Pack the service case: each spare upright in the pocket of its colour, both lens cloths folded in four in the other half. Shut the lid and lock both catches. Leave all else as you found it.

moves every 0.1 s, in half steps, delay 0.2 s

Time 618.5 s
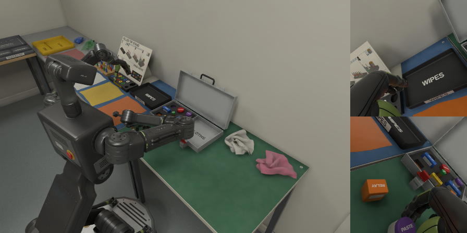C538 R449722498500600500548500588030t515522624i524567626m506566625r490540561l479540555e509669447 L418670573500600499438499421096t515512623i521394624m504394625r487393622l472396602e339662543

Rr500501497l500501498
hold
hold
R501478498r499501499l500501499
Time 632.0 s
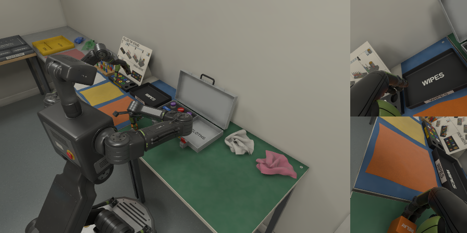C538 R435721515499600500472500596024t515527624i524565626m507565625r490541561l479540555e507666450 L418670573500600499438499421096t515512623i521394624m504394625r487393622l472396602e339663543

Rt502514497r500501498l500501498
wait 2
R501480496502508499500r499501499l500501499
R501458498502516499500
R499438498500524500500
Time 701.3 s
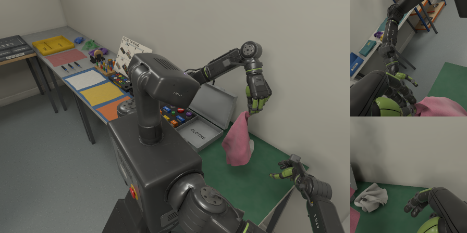C538 R598680395453571553575500566055t515512624i524582626m506582625r490540566l479539560e581642280 L574633429500600500480500598000t518450622i523438624m504449624r490457556l478458551e514627474

hold
hold
hold
hold
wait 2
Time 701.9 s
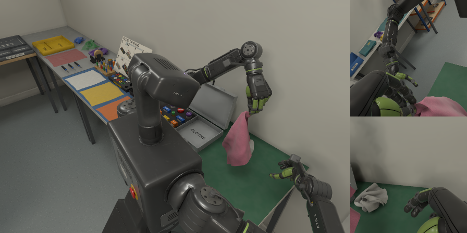C538 R598680395453571553575500566055t515512624i524582626m506582625r490540566l479539560e581642280 L574633429500600500480500598000t518450622i523438624m504449624r490457556l478458551e515627474

hold
hold
hold
hold
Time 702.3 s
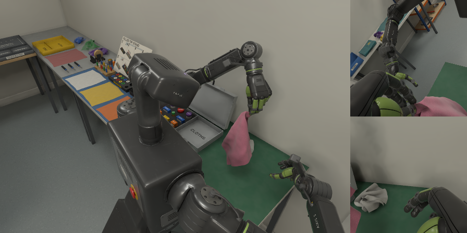C538 R598680395453571553575500566055t515512624i524582626m506582625r490540566l479539560e581642280 L574633429500600500480500598000t518450622i523438624m504449624r490457556l478458551e515627474

hold
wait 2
R497496505502500501500t500503500i500499499m500499500 L496498501500506500500
R498494509505500503500t500509500i500496500m500496500r500500498l500500498e503504503 L494498502500514500500e501488498
R501492512505500505500t500504500i500498500m500499500r500500499l501500500e505510509 L492498502500520500500e500482500
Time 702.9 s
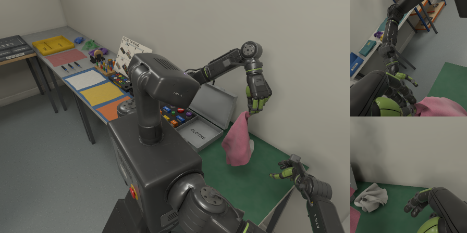C538 R598680395453571553575500566055t515512624i524582626m506582625r490540566l479539560e581642280 L574633429500600500481500598000t518450622i523438624m504449624r490457556l478458551e515627474

R502490514508500506500t500509500i500495500m500495500r500500498l500500499 L492498502500522500500e505484495
R501488518508500508500t500497500i500501500m501500500r500500501l500500501 L492498502500526500500e506482492
R501488518508500508500i500501500m500501500 L494498502500526500500e504478493
R501488518508500508500 L492498502500528500500e508476490
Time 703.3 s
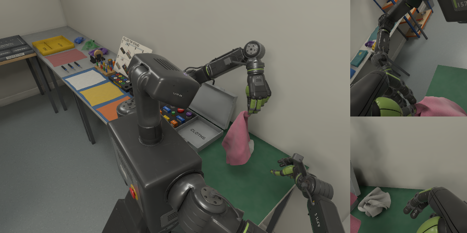C538 R599679398450566557575500566043t515520624i524577625m506578625r490540564l479539559e581644281 L573633430500600500495500600000t518450622i523438624m504449624r490457556l478458551e515625473

R502488516510500508500 L492496500500528500500e504474491
R500490516510500508500 L492498500500528500500e509476487
R503488518510500508500 L492496502500528500500e505474488
R501490518508500508500 L492500502500526500500e507478488
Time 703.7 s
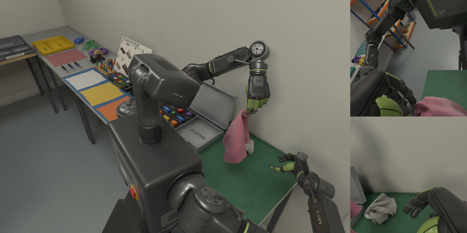C538 R600676402446559561575500566050t515515624i524579625m506580625r490540566l478539560e582646284 L572633430500600500516500599000t518450622i523438624m504449624r490457556l478458551e516620471

R501488518508500508500 L492498502500526500500e508478485
R500492516508500506500 L492500502500524500500e508478485
R499490513508500506500 L492498502500520500500e505478488
R499490511505500505500 L494496502499516498500e504482491
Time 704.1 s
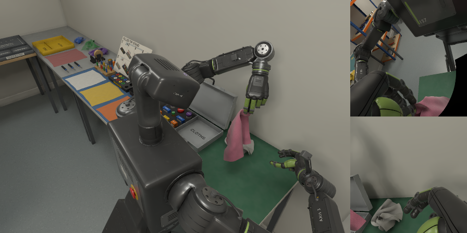C538 R601674406443551564575501566050t515515624i524579625m506580625r490540566l478539560e583648286 L571634430500600500535500594000t518450622i523438624m504449624r490457556l478458551e517615469

R498494507503500503500 L494498502499510498500
L496498501500506500500
hold
L496498499
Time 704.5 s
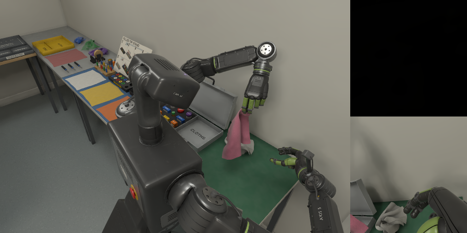C538 R601673407441547566575501566050t515515624i524579625m506580625r490540566l478539560e583650288 L571633430500600500545500589000t518450622i523438624m504449624r490457556l478458551e518611468

hold
hold
hold
hold
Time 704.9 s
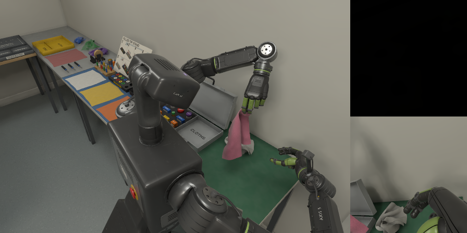C538 R601673407441547566575500566050t515515624i524579625m506580625r490540566l478539560e583650288 L571633430500600500545500589000t518450622i523438624m504449624r490457556l478458551e518611467

hold
hold
hold
hold
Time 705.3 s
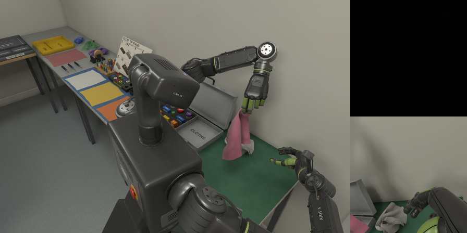C538 R601673407441547566575500566050t515515624i524579625m506580625r490540566l478539560e583650288 L571633430500600500545500589000t518450622i523438624m504449624r490457556l478458551e518611467

hold
hold
hold
hold
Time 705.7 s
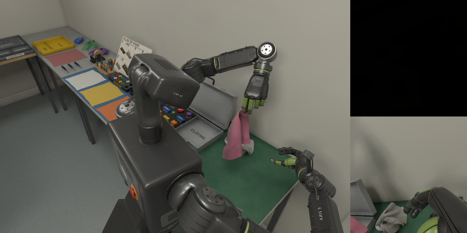C538 R601673407441547566575500566050t515515624i524579625m506580625r490540566l478539560e583650288 L571633430500600500545500589000t518450622i523438624m504449624r490457556l478458551e518611467

hold
hold
hold
hold
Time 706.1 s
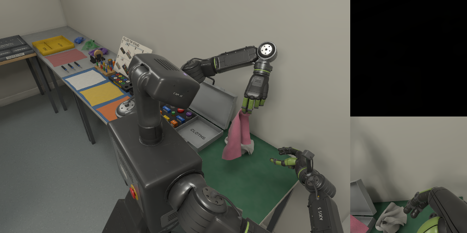C538 R601673407441547566575500566050t515515624i524579625m506580625r490540566l478539560e583650288 L571633430500600500545500589000t518450622i523438624m504449624r490457556l478458551e518611467

hold
hold
hold
hold
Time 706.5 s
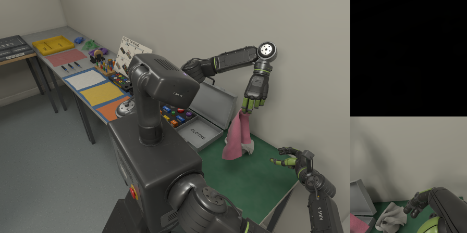C538 R601673407441547566575500566050t515515624i524579625m506580625r490540566l478539560e583650288 L571633430500600500545500589000t518450622i523438624m504449624r490457556l478458551e518611467

hold
hold
hold
hold
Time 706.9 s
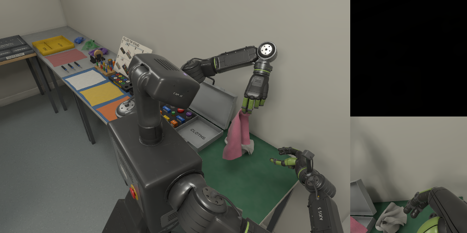C538 R601673407441547566575500566050t515515624i524579625m506580625r490540566l478539560e583650288 L571633430500600500545500589000t518450622i523438624m504449624r490457556l478458551e518611467

R492498508502496499500t500505500i500495500m500496500
R487496514502492499500
R483496521500490500500t500505500i500495500m500496500
R480496526499486498500t500504500i500495500m500496500
R477496529500484500500m500496500
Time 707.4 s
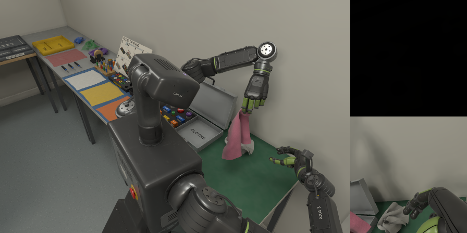C538 R600673409439546565573500568043t515518624i524575625m506577625r490540566l478539560e584652290 L571633430500600500545500589000t518450622i523438624m504449624r490457556l478458551e518611467

R477494529500484500500t500503500m500496500
R477494529499484498500t500505499i500497499l501500499
R475496530499484498500t500501500i500499500l501500500
R475496530500484500500t500505499i500497499m500497499r500500499l500500499
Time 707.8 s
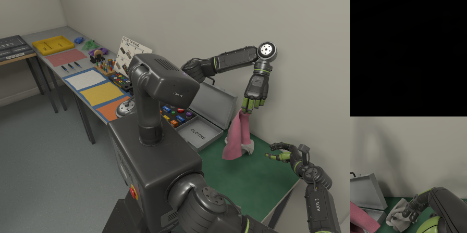C538 R596673414433547558565500576034t515522624i524570625m506572625r490540566l478539560e586654296 L571634430500600500545500589000t518450622i523438624m504449624r490457556l478458551e518611467

R475494530500482500500t499498500i500501500m500501500r500500501l500500501
R478494525500484500500t499498501m500501501r500500501
R481496522500488500500i500502501
R486498516500492500500
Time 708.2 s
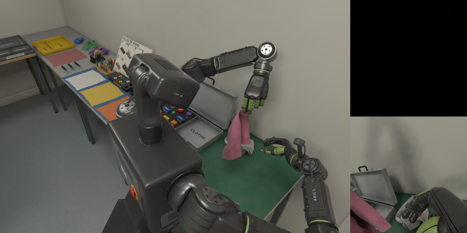C538 R591672420426547549555500584028t515526623i524568625m506569624r490540566l479539559e587656305 L571633430500600500545500589000t518450622i523438624m504449624r490457556l478458551e518611467

R489498511500494500500l500500499
hold
hold
R498498501
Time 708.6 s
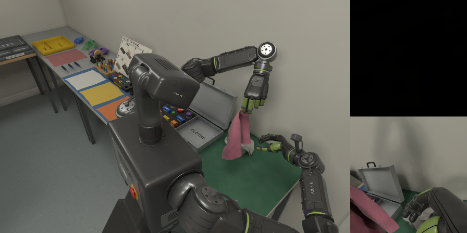C538 R588672424423547543549500587033t515523625i524570626m506571626r490540566l479539560e588657310 L571633430500600500545500589000t518450622i523438624m504449624r490457556l478458551e518611467

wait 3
R491498505
R486500508
R480502512
R477504513499498498500
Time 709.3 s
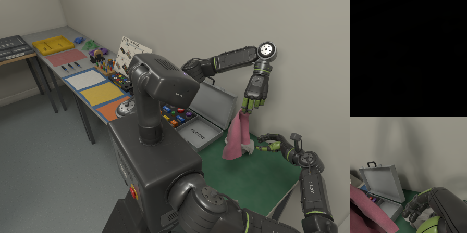C538 R587672424423547543548500587033t515523625i524570626m506571626r490540566l479539559e588657310 L571633430500600500545500589000t518450622i523438624m504449624r490457556l478458551e518611467

R473504516
R474502518
R476502517e503496512
R478502512
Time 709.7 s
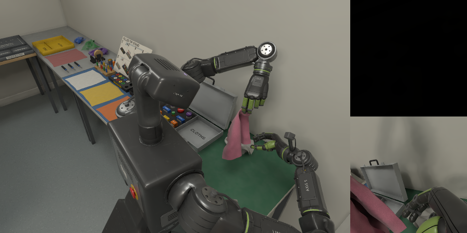C538 R583673427423547542548500588033t515523625i524570626m506571626r490540566l479539559e588658312 L571633430500600500545500589000t518450622i523438624m504449624r490457556l478458551e518611467

R484500509
R488500508
R493500504
hold
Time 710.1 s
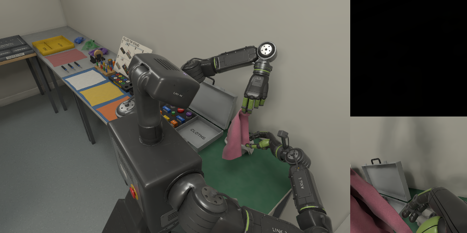C538 R579674430423547542548500588033t515523625i524570626m506571626r490540566l479539559e589657313 L571633430500600500545500589000t518450622i523438624m504449624r490457556l478458551e518611467

hold
hold
hold
hold
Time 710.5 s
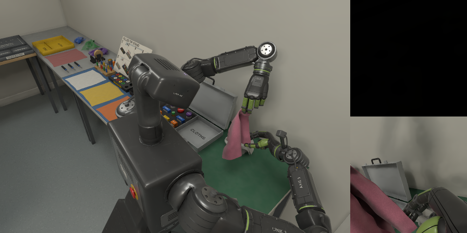C538 R578674430423547542548499588033t515523625i524570626m506571626r490540566l479539559e589657314 L571633430500600500545500589000t518450622i523438624m504449624r490457556l478458551e518611467

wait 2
R492500502498500501500t500506500i500494500m500494500
R489502505
Rt500506500i500494500m500494500
Rt500505500i500494500m500494500
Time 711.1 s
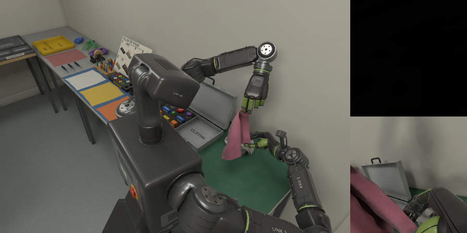C538 R578675431423547542548500588027t515526625i524567626m506568626r490540566l479539559e589657314 L571633430500600500545500589000t518450622i523438624m504449624r490457556l478458551e518611467

Rt500505500i500494500m500494500
Rt500505500i500494500m500494500
Rt500505500i500494500m500494500
Rt500505500i500494500m500494500
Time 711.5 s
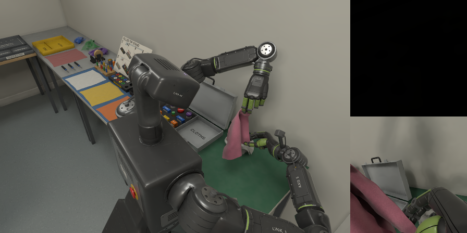C538 R577675431422547542548500588013t515532625i524559626m506560626r490540566l479539559e589657314 L571633430500600500545500589000t518450622i523438624m504449624r490457556l478458551e518611467

Rt500505499i500493499m500494499
Rt500505500i500493499m500494499
Rt500505500i500494499m500494500
Rt500505500
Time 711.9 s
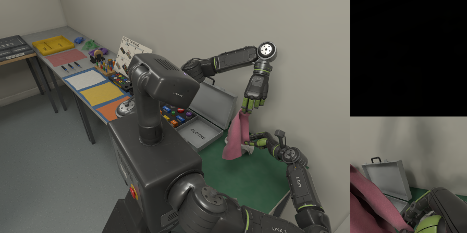C538 R577675431422547542548500588000t515538624i524552626m506552625r490540566l479539559e589657314 L571633430500600500545500589000t518450622i523438624m504449624r490457556l478458551e518611467

Rt500508499m500496499
Rt501515495i497493497m500493496r500500498
Rt503527489i495487495m499488493r500500497l500500497
Rt504535482i493483492m498484489r500500497l501500497
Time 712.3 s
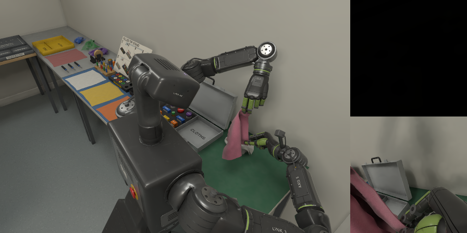C538 R577675431422547542548500588000t515539626i525550626m506550627r490540566l479539559e589657314 L571633430500600500545500589000t518450622i523438624m504449624r490457556l478458551e518611467

Rm498485490r500500497
Rr500500497l501501498
Rt504532484r500500497l501501498
Ri492485493m498486492r500500497l500500498
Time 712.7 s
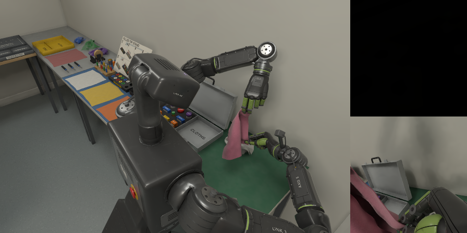C538 R577675431422547542548500588000t516542625i526548625m506547625r490540562l479539556e589657314 L571633430500600500545500589000t518450622i523438624m504449624r490457556l478458551e518611467

Rr500500497l500500498
Rl500500498
Rr500501498l500501498
R504498499499502498500r500501498 L494500502
R514498498496502495500l500501499 L492504502502498499500
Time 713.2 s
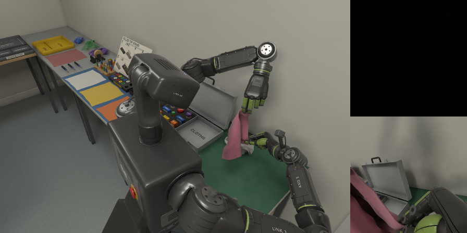C538 R577675431422547542548500588000t516542625i526548625m506547625r490540559l479540553e589657314 L571633430500600500545500589000t518450622i523438624m504449624r490457556l478458551e518611467

R524500497495500491500r500501499l500501499 L489510505
R531500498495500489500 L487512506500496500500
R534496497494502487500r499501499 L485514506
R536496494492502486500r499501499 L483516507500496500500e483506519
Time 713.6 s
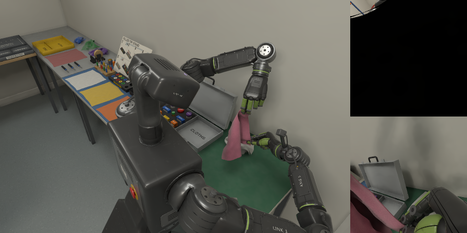C538 R581675431424551541548500588000t516542625i526548625m506547625r490541557l478541551e589656315 L570635431500600500545500590000t518450622i523438624m504449624r490457556l478458551e517612469

R535492490491502484500r500501499 L484516509500496500500
R532488487491502484500 L485514506500496500500
R527486486492500486500 L485516506500496500500
R527484484492500486500 L485516506500496500500
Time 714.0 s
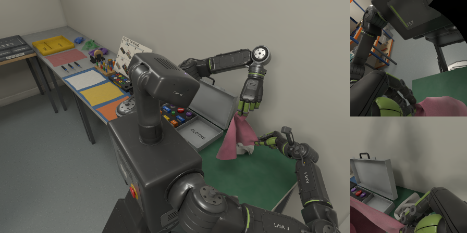C538 R589675429430560539549500587000t516542625i526548625m506547625r490542556l478542551e591652315 L567638432500600500542500591000t518450622i523438624m504449624r490457556l478458551e513613473

R525480485492502486500 L483516507500496500500
R521478486492502486500 L483516507
R518474491492500486500 L486514508500496500500
R517472493492500486500 L486514508500496500500
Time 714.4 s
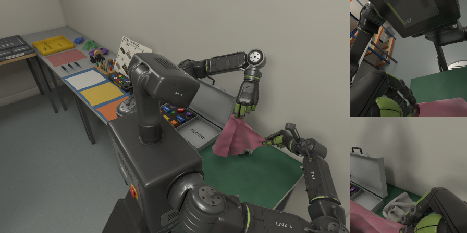C538 R595672426438570536550500587000t516542625i526548625m506547625r490543556l478542551e592646314 L565642434500600500539500592000t518450622i523438624m504449624r490457556l478458551e510616477

R514470498492502486500 L483514507500496500500
R512468499489502484500 L483516507
R509464502489500484500 L483514507500496500500
R507464502492500486500 L483514507
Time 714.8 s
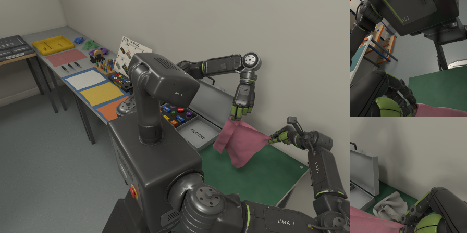C538 R600667425446578532550500586000t516542625i526549625m506547625r490543556l478542551e593640315 L562646435500600500537500593000t518450622i523438624m504449624r490457556l478458551e507619479

R505464503492502486500 L486514508500496500500
R501462502492502486500 L485516506500496500500
R499462502492502488500 L483514507
R499466502493500490500t503531484 L485512506500498500500
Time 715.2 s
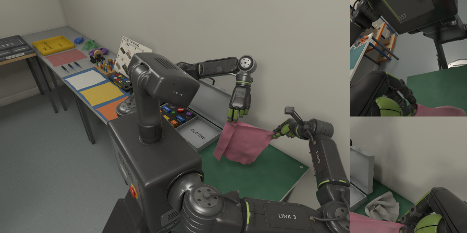C538 R602661425453584527550500586000t516543625i526549625m506546625r490543556l478542551e595634317 L560649437500600500535500594000t517450622i523437624m504450623r490457556l478458551e504622482

R501474502495500491500 L489508505
R502480499496502493500 L491506505501498502500
L492504502
R503494497
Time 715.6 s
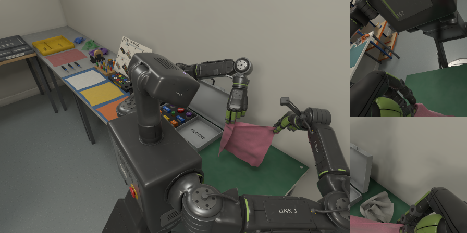C538 R601654426462590523551500586000t516543624i526549625m506546625r490543556l478542551e595628320 L558653438501600500532500595000t517450622i523437624m504450623r490457556l478458551e501624484

hold
hold
hold
hold
